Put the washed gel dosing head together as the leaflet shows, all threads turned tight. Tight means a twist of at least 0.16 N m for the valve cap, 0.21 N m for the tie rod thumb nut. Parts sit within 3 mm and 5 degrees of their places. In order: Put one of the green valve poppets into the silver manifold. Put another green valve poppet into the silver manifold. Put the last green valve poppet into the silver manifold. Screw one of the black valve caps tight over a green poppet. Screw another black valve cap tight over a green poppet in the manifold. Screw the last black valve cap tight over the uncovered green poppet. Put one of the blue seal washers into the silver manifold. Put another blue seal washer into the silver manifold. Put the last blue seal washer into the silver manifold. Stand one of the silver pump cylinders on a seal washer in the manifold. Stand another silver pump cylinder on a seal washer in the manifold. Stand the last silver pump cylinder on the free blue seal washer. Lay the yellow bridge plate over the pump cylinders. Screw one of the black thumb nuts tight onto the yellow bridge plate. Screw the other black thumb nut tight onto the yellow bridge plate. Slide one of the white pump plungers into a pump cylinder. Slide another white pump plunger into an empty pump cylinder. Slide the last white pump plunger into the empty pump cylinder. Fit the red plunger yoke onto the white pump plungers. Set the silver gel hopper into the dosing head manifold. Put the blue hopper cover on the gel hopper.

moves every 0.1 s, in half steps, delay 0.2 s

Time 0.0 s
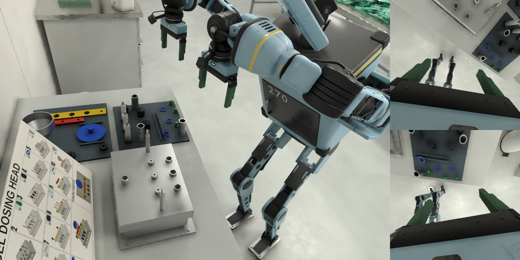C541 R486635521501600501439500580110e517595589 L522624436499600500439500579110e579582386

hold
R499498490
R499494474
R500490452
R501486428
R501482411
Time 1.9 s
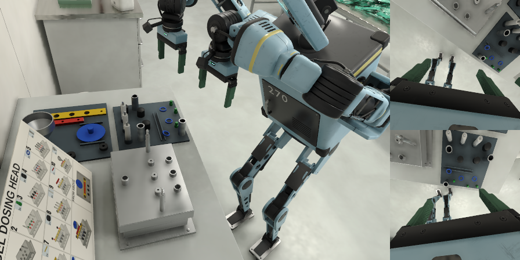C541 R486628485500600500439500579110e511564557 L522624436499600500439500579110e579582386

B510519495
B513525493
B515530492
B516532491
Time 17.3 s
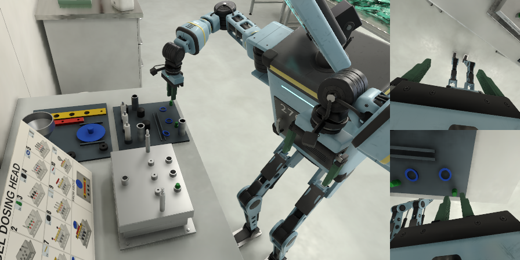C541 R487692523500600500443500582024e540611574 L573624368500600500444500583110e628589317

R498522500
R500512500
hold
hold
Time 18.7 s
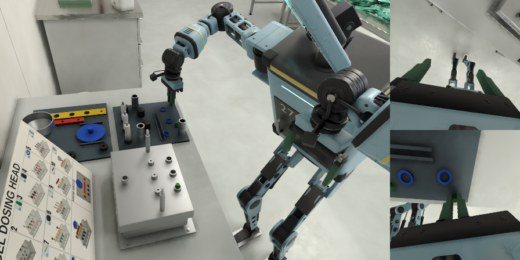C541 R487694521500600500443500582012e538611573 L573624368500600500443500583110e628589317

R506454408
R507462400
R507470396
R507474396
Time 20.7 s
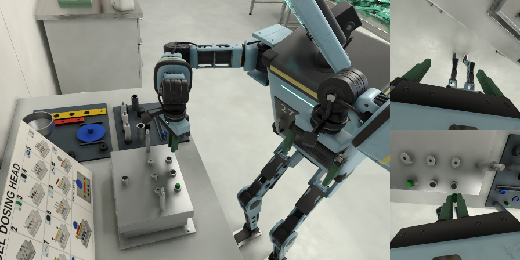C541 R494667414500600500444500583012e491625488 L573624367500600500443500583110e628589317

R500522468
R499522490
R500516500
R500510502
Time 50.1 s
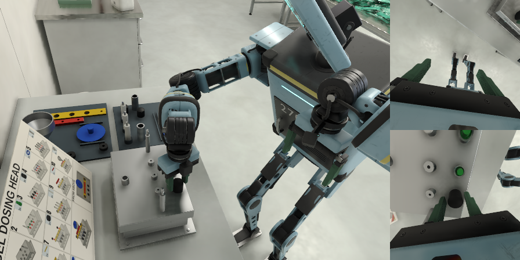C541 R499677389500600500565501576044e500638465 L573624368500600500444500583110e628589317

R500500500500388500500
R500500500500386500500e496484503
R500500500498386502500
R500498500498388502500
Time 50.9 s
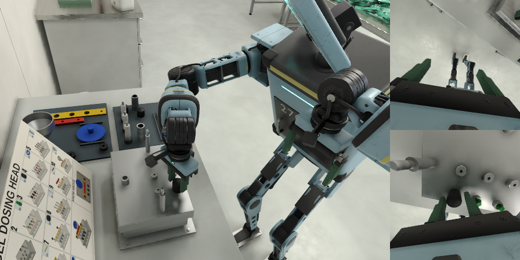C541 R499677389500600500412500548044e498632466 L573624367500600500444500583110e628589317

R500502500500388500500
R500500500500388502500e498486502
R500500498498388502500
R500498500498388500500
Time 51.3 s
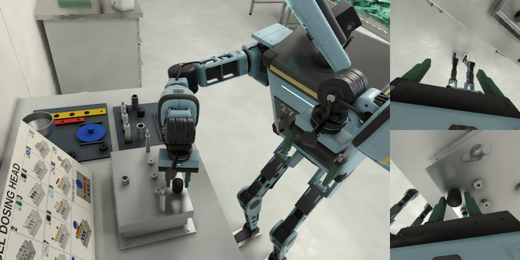C541 R499677389500600500406500467044e498630466 L573624367500600500444500583110e628589317

R500500502500386500500
R500500500500386502500e498488500
R500500500498388502500
R500500500498388502500
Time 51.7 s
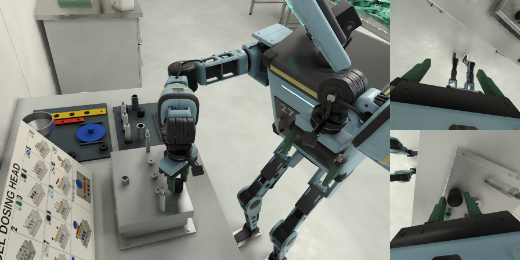C541 R499677389500600500453500412044e497628467 L573624368500600500444500583110e628589317

R500498500500388502500
R500500500500388502500e500492498
R500500500500386502500
R500500500498388500500
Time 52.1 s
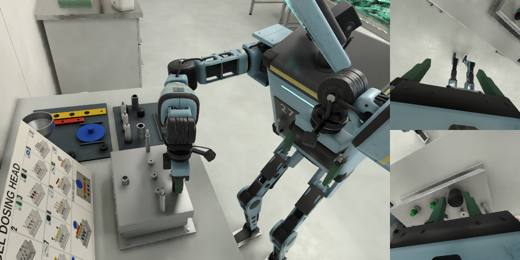C541 R499677389500600500533500406044e497627467 L573624368500600500443500582110e628589317

R500500498498402500480e498492500
R500500500500480500500
R500500500502564500500
R500500502502604498500
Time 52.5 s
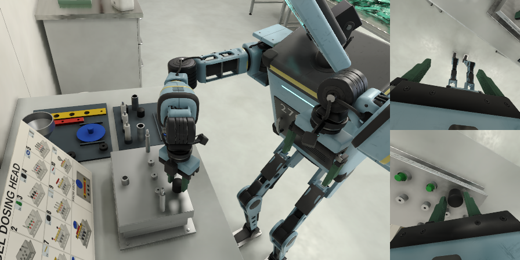C541 R499677389500600500578500438033e497625467 L573624367500600500443500583110e628589317

R500500502502612498500
R500500502502614498500e500500500
R500500502502614498500
R500500502502614498500
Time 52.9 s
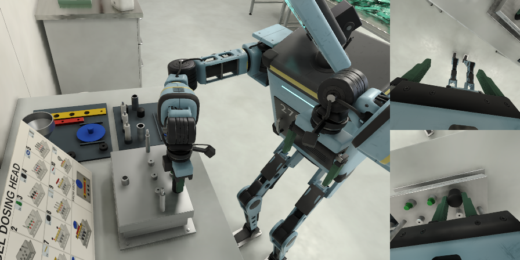C541 R499677389499600500499500400033e497627467 L573624367500600500443500583110e628589317

R500500502502614498500
R500500502502614496500
R500500502501612496500e500502498
R500500502501612496500
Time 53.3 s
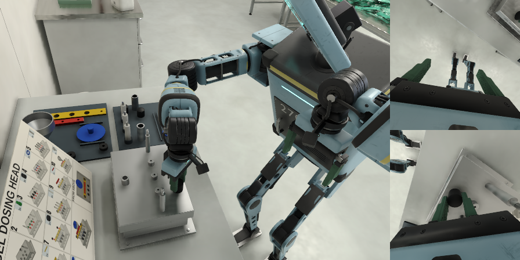C541 R499677389499600500425499434033e497629467 L573624367500600500443500583110e628589317

R500500502501614496500
R500500502501614496500
R500500502501614494500
R498500502501614494500e502508498
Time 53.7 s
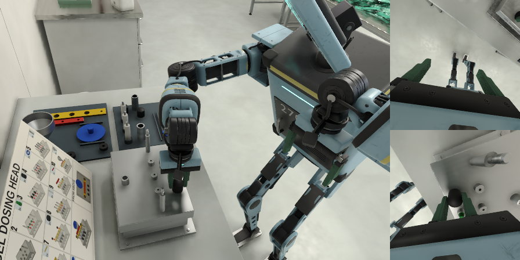C541 R499677389498600500400498501033e498630466 L573624367500600500443500583110e628589317

R498500502501614496500
R498500502499612496500
R498500502499612496500
R498500502499612496500e502510502
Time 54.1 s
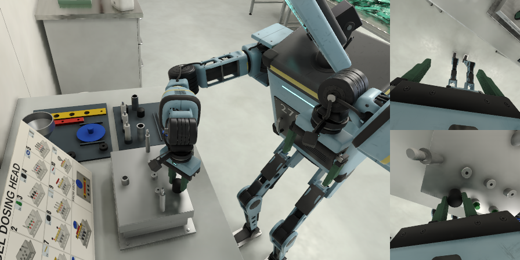C541 R499677389499600501434499575033e498632466 L573624367500600500444500583110e628589317

R498500502499614496500
R498500502498614498500
R498500502498614498500
R498500502500614498500e502512502
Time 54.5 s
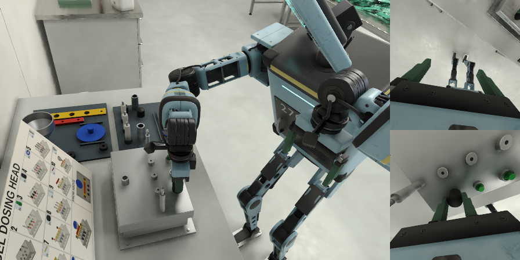C541 R499677389499600501511499599033e499635465 L573624367500600500443500583110e628589317

R498500504500614498500
R498502504500614498500
R498502504500598498511
R498500504500522498500e500500502
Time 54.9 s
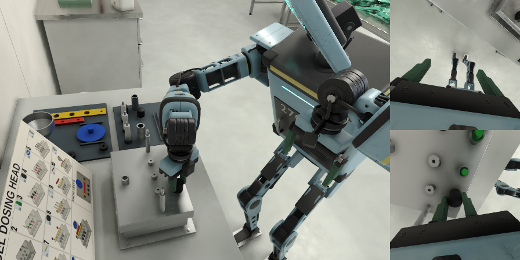C541 R499677389499600500586501551033e500638465 L573624367500600500443500582110e628589317

R500500502498438500500
R500500498498398500500
R500500498500390500500e496484501
R500498498500390500500
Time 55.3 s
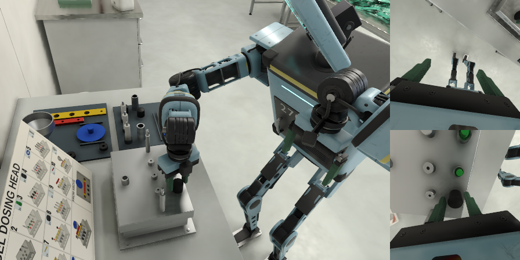C541 R499677390500600500566500575044e500638466 L573624368500600500444500583110e628589317

R500500500498392502500
R502502500498392502500
R500500500500390500500e496484501
R500498500500390500500
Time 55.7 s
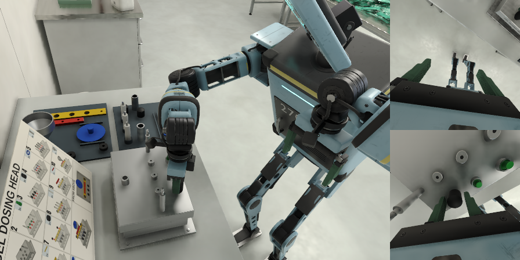C541 R499677389500600500491500600044e499635466 L573624368500600500444500583110e628589317

R500498500500390502500
R500500500498390502500
R500500500500390500500e498488502
R500500500500390500500
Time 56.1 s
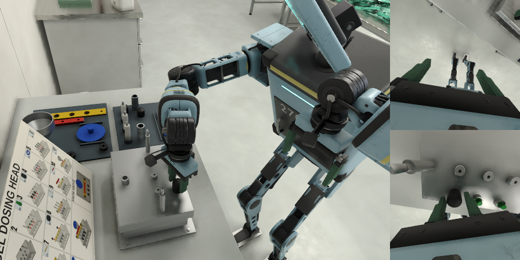C541 R499677389500600500415500553044e498632466 L573624367500600500443500583110e628589317

R500500498498390502500
R500500500498392502500e496486501
R500500500500390502500
R500500500500390502500
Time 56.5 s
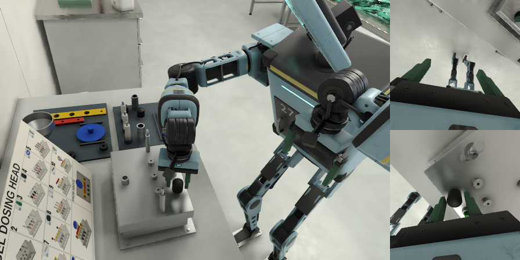C541 R499677389500600500401500485044e498630467 L573624367500600500443500583110e628589317

R500500500500392500500
R500500500500390500500
R500500500498398502500e498490502
R500500500498436502500
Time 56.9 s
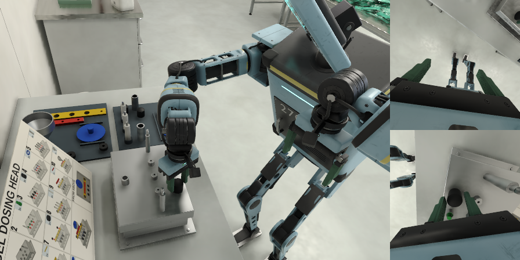C541 R499677389500600500443500418044e497629466 L573624367500600500443500583110e628589317

R500498500500476500500
R500500500
hold
R500500500500508500480
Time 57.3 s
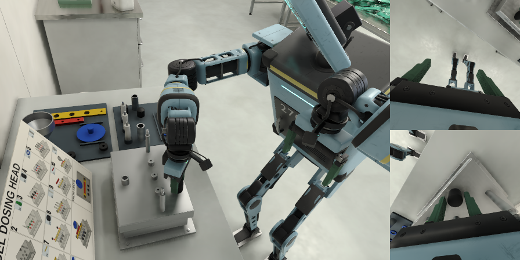C541 R499677389500600500469500405044e497627467 L573624368500600500444500583110e628589317

R500500500500546500500
R500500500500588500500
R500500500500608500500
R500500500500612498500e500504500
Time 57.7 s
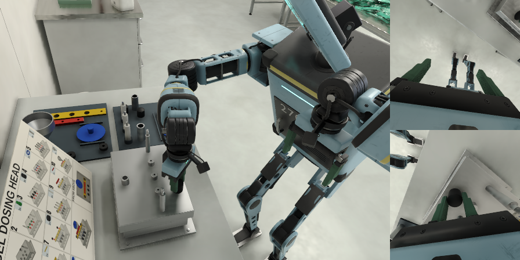C541 R499677389500600500440500420033e497629467 L573624367500600500444500583110e628589317

R500500500502612498500
R500500500502612498500
R500500500500612498500
R498500500501612496500e502506498
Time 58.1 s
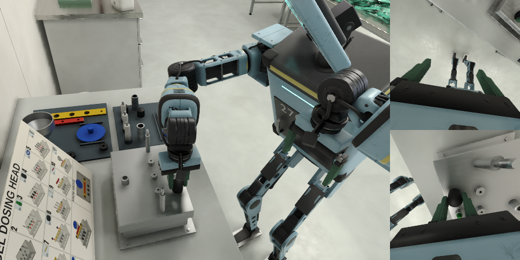C541 R499677389499600500400499491033e498630467 L573624368500600500443500583110e628589317

R498500500501612496500
R498500500501612496500
R498500500501612496500
R498500500501614496500e502510500
